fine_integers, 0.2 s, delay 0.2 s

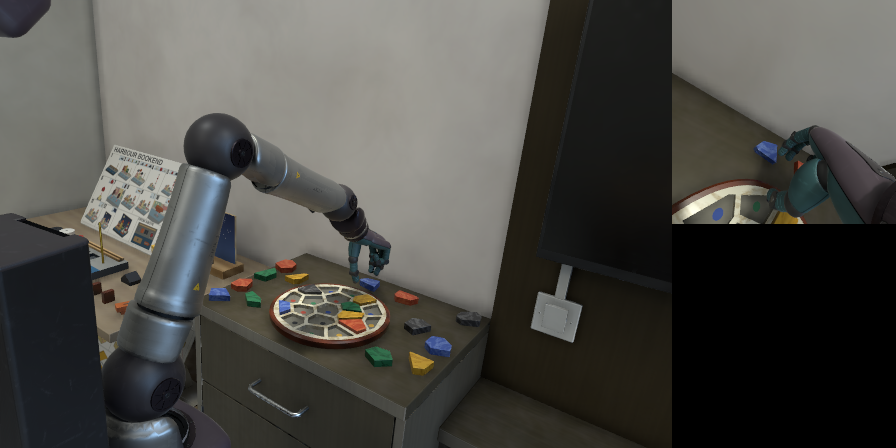R 646 -73 59, 6 -2 -100, 96 -26 6, 49, tips 15 15 124, 23 79 126, 7 79 126, -10 40 64, -21 39 59. Base. Camera -351 -512 548, 84 44 -32, 48 -87 6
64582,-7284,5908,24517,18772,561,4899,1506,1503,12437,2321,7897,12584,666,7907,12587,-1033,4045,6382,-2130,3870,5932,0,0,0

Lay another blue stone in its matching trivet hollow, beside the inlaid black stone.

69001,-6534,4006,22202,21577,489,4896,1512,1487,12437,2317,7877,12582,662,7983,12580,-1034,4045,6536,-2087,3873,5956,2,-2,-1
